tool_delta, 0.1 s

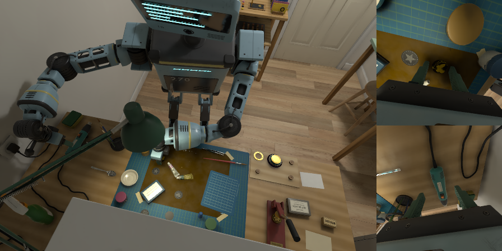R -559 877 488, 6 96 27, -97 -1 25, 74. L -108 982 468, 1 100 0, 21 -1 98, 50. Base. Camera 1760, 3 83 56, 100 -3 0

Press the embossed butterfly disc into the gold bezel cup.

R500500500 L500500505500500500500 B500500500
